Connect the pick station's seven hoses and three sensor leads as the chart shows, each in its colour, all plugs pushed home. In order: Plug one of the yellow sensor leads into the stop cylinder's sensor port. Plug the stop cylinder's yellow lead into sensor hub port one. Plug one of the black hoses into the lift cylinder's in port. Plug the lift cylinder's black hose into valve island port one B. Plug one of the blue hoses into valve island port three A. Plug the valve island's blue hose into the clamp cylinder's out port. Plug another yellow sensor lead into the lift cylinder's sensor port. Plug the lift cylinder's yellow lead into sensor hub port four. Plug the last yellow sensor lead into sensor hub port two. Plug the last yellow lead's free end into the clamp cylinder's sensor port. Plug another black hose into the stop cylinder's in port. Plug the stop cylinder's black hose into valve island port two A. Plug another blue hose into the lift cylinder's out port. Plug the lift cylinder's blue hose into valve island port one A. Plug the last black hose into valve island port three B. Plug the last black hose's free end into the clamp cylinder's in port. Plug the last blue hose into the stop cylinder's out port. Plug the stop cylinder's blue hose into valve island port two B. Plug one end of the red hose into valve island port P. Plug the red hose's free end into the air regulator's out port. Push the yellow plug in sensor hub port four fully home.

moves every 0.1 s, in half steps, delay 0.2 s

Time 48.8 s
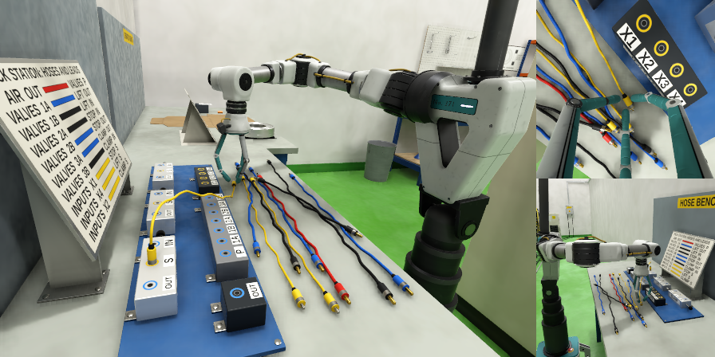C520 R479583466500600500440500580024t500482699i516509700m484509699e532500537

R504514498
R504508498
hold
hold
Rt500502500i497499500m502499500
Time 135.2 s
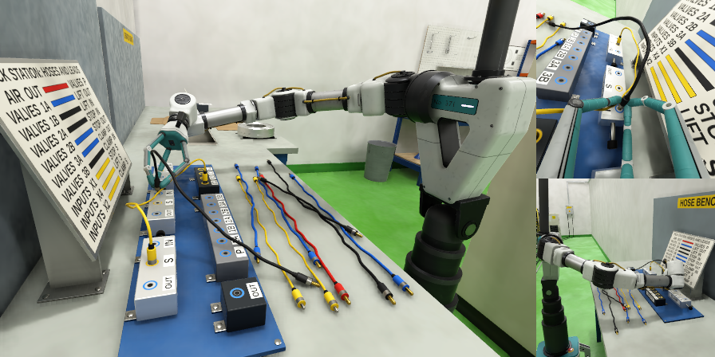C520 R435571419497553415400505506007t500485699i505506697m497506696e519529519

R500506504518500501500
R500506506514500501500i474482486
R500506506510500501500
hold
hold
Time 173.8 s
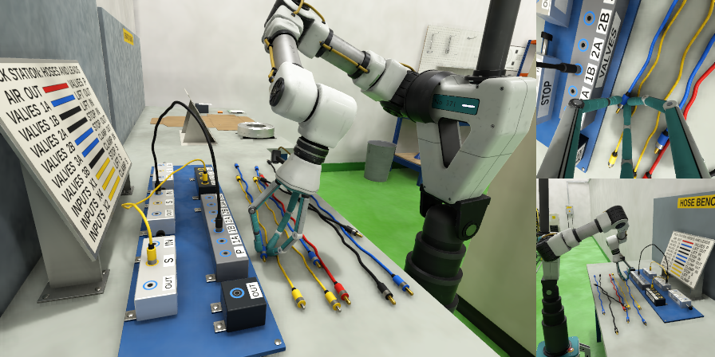C520 R505586376469595497595531509008t500485699i508506697m496506699e513472454

Rt500497500i502501500
Rt500499500m497501500
Ri503501501m493502501
R500490500502500494500i504501502m493501501
R498480498503500486500
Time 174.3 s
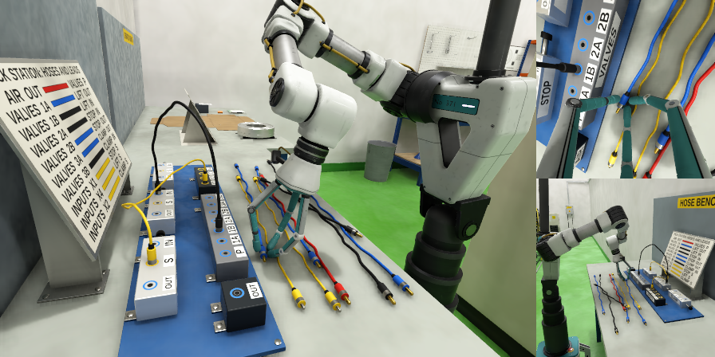C520 R505586376469595497595531509016t500482699i511508697m492508698e513472454

R494468498504500472500i502501501m497500500
R492462498504500462500
R490466497504500456500i501500500m499500500
R492472498504500458500
R494482498502500470500
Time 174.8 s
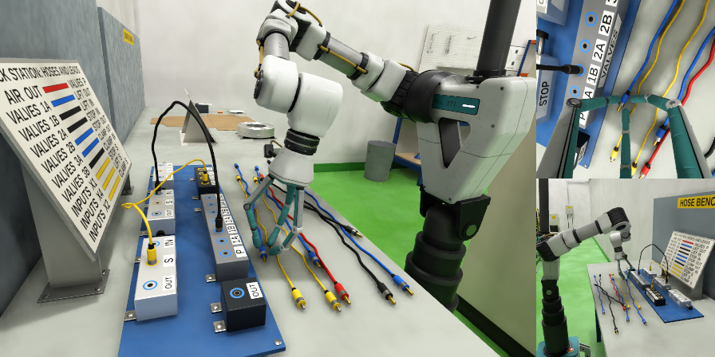C520 R505583376478598498597522510022t500482699i515509699m485509699e511475458

Rt500499500
hold
hold
hold
hold
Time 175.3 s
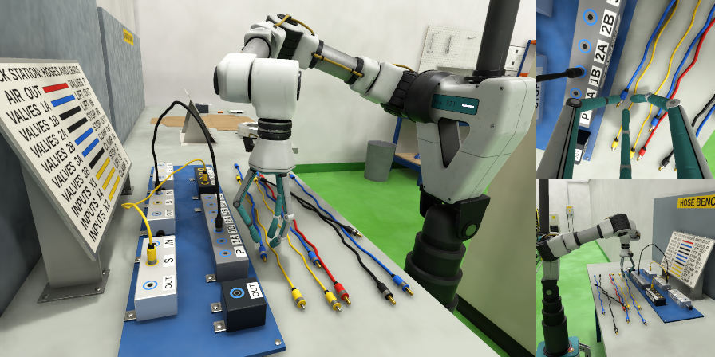C520 R505579377500600500600500510023t500481699i515509699m484509699e508481462

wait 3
R502498500
hold
hold
R498508498502496502500t500499500i502501500m498501500
R496516498502494502500
R496526498502492500500t500499500
R496528498
R498528500500496500500
R500526498
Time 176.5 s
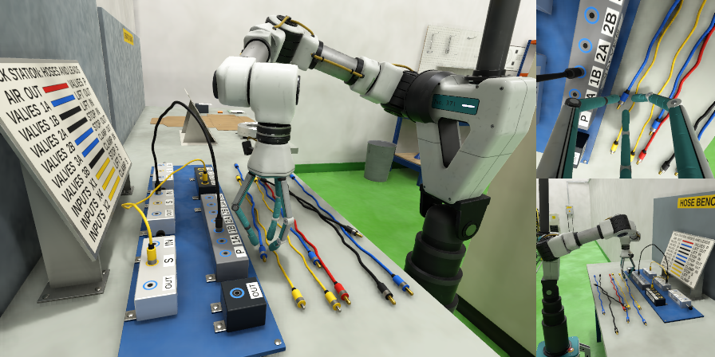C520 R504582377500600500599500512027t500480699i517510699m482510699e508483461

R502520498
R502516498
hold
hold
hold
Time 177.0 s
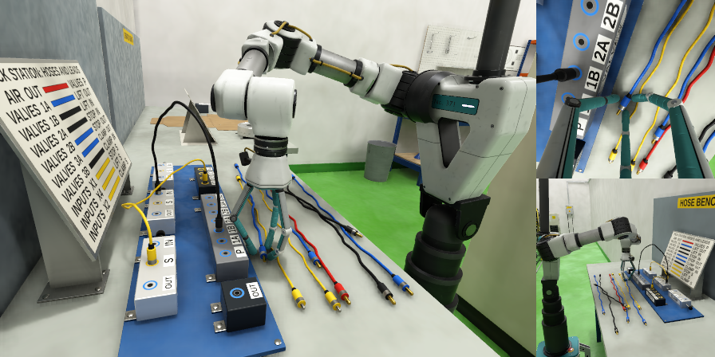C520 R503587376500600500599500514027t500480699i517510699m482510699e507486460

Rt500504500i496498500m503498500
hold
Rt500504500m503498500
Rt500504500i496498500m503498500
Rt500499500m503498500
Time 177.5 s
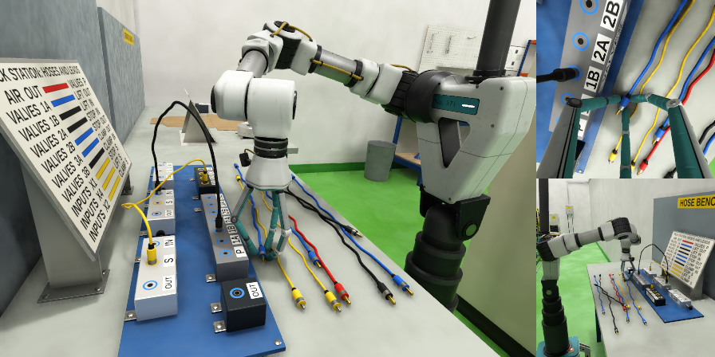C520 R503587376500600500599500514022t500483699i515509699m484509699e507486460

Rt500501500i500499500m499500500
Rt500507498i493495498m506496498
Rt500514495i486491494m513492494
Rt500517494i480488492m519489492
Ri483487492m513490494
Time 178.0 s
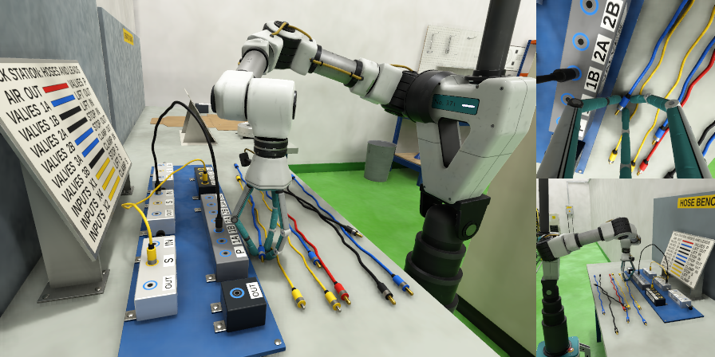C520 R503587376500600500599500514018t500484699i513508699m486508699e507486460

R504500502492500500500i488489494m511489495
R502498506476500497500
R501498510462500494500e490526604
R501498514452500491500e493538632
R501498514448498491500
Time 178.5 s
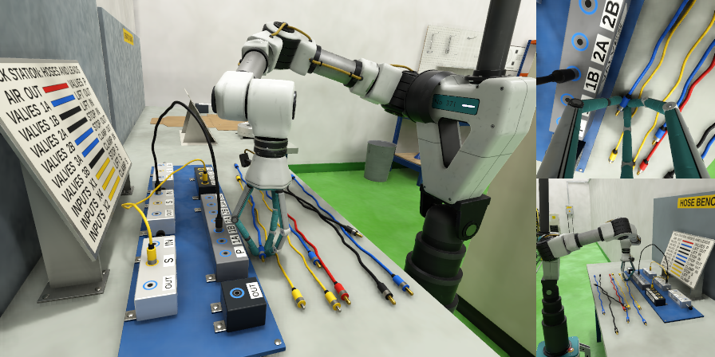C520 R503587376500600497599501514008t500486698i504507697m495507696e507486463

R501500514448500491500
R499500514448500491500
R499502512448500491500
R501502510446500491500
R501502510446500493500
